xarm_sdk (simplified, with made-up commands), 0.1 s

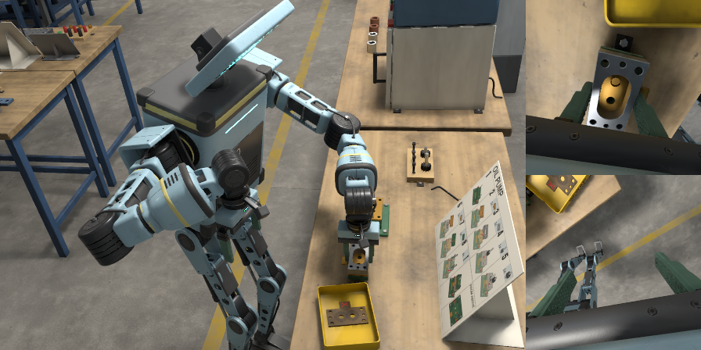R 340 -360 321, -1 0 -100, 0 -100 0, 110. L 499 -54 52, 0 -1 -100, -94 -33 0, 56. Base. Camera 956 -1090 1196, -48 65 -59, 85 52 -11
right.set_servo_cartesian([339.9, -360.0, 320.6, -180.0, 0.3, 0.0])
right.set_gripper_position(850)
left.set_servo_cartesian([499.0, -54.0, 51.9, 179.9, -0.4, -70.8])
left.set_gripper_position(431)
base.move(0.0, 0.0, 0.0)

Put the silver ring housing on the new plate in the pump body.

right.set_servo_cartesian([339.9, -359.8, 320.6, -179.9, 0.3, 0.0])
left.set_servo_cartesian([497.7, -47.4, 67.9, 179.9, -0.4, -70.8])
left.set_gripper_position(354)
